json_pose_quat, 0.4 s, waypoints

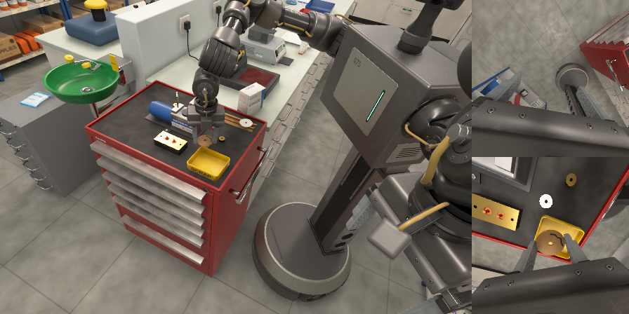R 571 -71 989, 0 0 -100, -100 8 0, 53. L 420 478 1255, 0 0 -100, 0 -100 0, 110. Camera 664 564 1576, -22 -66 -72, -97 21 10
{"right": {"position": [0.571, -0.071, 0.989], "rotation": [0.000, 0.677, -0.736, 0.001], "gripper": 0.053}, "left": {"position": [0.420, 0.478, 1.255], "rotation": [0.000, 1.000, 0.000, 0.000], "gripper": 0.110}}

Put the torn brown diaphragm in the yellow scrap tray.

{"right": {"position": [0.563, -0.040, 0.954], "rotation": [0.000, 0.678, -0.735, 0.001], "gripper": 0.050}, "left": {"position": [0.420, 0.478, 1.256]}}
